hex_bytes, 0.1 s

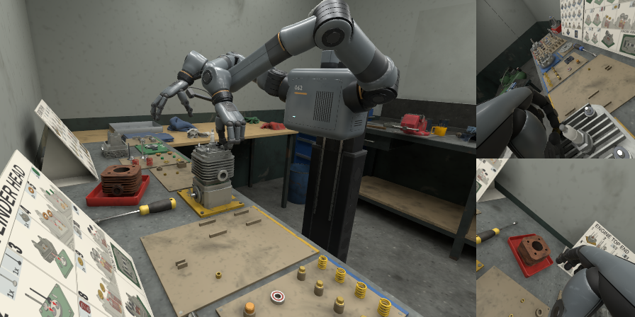R -237 147 990, 2 100 1, -83 2 -56, 96, tips 17 -21 118, 30 113 120, 6 114 121, -19 114 117. L -25 201 753, 0 100 1, -56 0 83, 0, tips 17 -35 107, 25 -56 108, 6 -44 72, -13 -40 64. Base. Camera 379, 1 29 96, 100 -4 0

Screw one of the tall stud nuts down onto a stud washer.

8008008008008008000008008008008008008008008008008008008008067F68008027FE9FAFFB8008008008008008008008007F48008007F4800800800
